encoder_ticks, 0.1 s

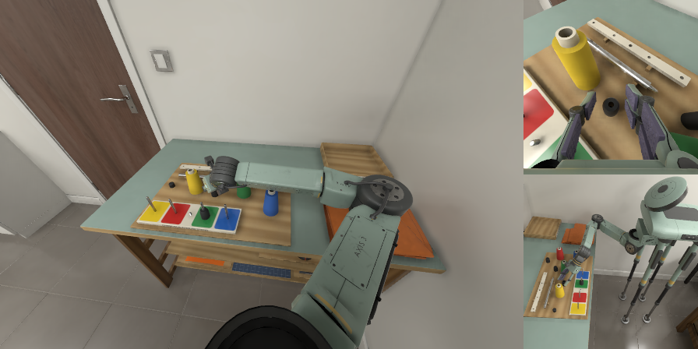R joints 43 95 -88 126 -117 59 52, 720 241 837, 52 44 -73, 65 -76 0, 48. Torso joints 571. Base. Camera 241 7 1311, 76 7 -64, 9 -100 0
2540,3128,1047,3481,712,2716,2638,48,571,0,0,2048

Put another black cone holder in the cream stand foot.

2540,3109,1022,3484,677,2709,2647,48,571,0,0,2048
